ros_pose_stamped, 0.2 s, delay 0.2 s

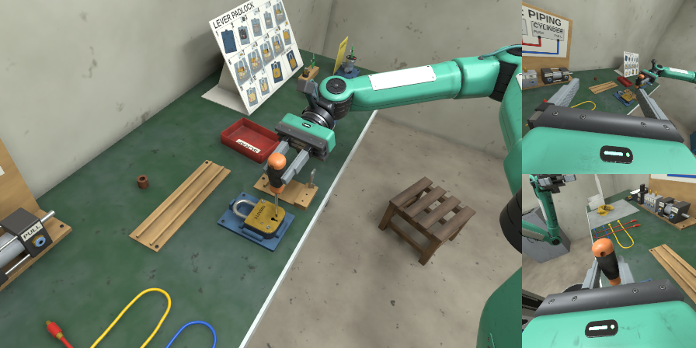R 449 -376 203, 39 85 -35, 89 -45 -10, 32. L 506 68 316, 42 -90 -7, -89 -43 15, 110. Base. Camera 410 115 675, 10 -71 -70, -97 -21 7
right_pose: {position: {x: 0.4495, y: -0.3762, z: 0.2033}, orientation: {x: -0.714, y: -0.408, z: -0.462, w: 0.332}}
right_gripper: {position: 0.0323}
left_pose: {position: {x: 0.5062, y: 0.0683, z: 0.3158}, orientation: {x: 0.645, y: -0.347, z: 0.545, w: 0.408}}
left_gripper: {position: 0.1100}
base: {forward: 0.0000, left: 0.0000, turn_left: 0.000}

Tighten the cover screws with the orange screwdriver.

right_pose: {position: {x: 0.4503, y: -0.3770, z: 0.2030}, orientation: {x: -0.654, y: -0.498, z: -0.414, w: 0.391}}
right_gripper: {position: 0.0000}
left_pose: {position: {x: 0.5062, y: 0.0685, z: 0.3157}, orientation: {x: 0.644, y: -0.347, z: 0.546, w: 0.409}}
